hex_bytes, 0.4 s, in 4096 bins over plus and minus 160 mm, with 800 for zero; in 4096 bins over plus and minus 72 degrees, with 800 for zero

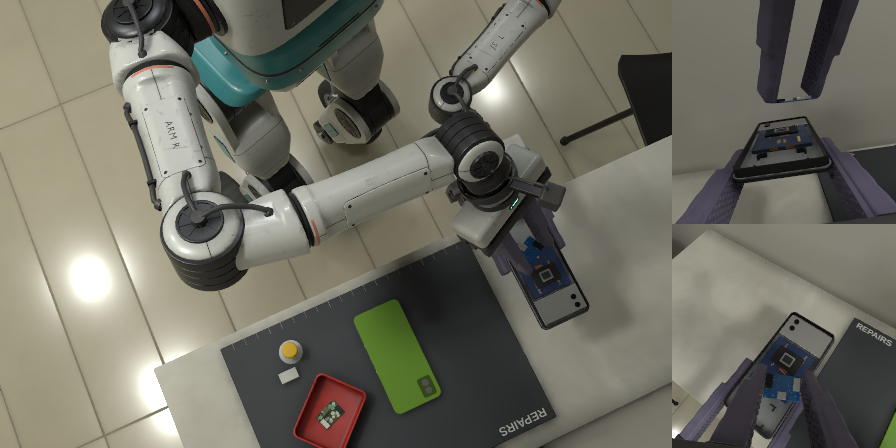R 265 1036 231, 46 85 -26, -61 9 -79, 37. L 279 1107 242, 41 1 -91, -91 0 -41, 76. Camera 1218, 0 97 25, 100 0 0

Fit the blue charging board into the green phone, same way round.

69D6AF84C6B5806A29C1B80080080080080080087F
